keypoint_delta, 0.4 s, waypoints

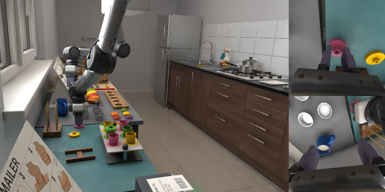R -391 278 1326, 3 99 -15, 12 -15 -98, 94. L -326 448 1205, 1 100 0, 21 0 -98, 26. Base. Camera 1262, 1 24 97, 100 -4 0

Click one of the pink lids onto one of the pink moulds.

R500500500 L500511499498499505500499496 B500500500
